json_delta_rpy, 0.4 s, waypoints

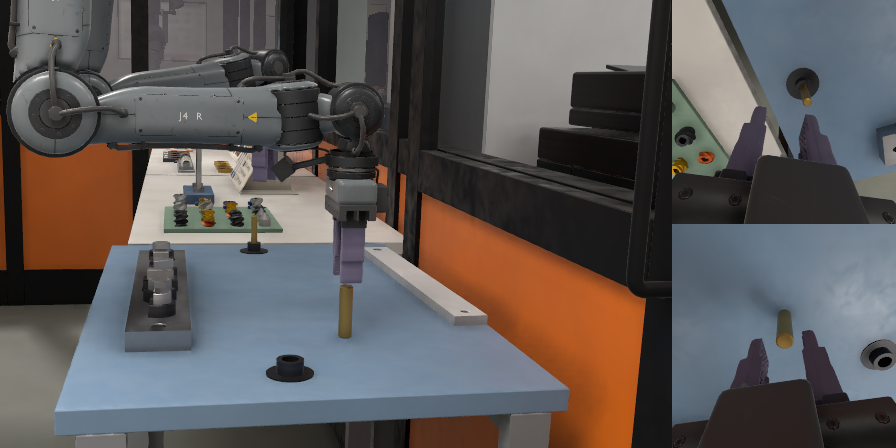R 374 -208 92, 0 1 -100, 0 -100 -1, 35. L 330 377 150, 0 0 -100, -52 -86 0, 34. Base. Camera 144 -1240 333, 20 97 -17, 98 -20 3

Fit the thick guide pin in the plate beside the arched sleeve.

{"right": {"position": {"x": 0.1, "y": -0.2, "z": -19.9}, "rotation": {"roll": -0.6, "pitch": -0.3, "yaw": 0.0}}, "left": {"position": {"x": 0.0, "y": -0.1, "z": 0.0}}, "base": {"forward": -0.1, "left": 0.0, "turn_left": 0.0}}
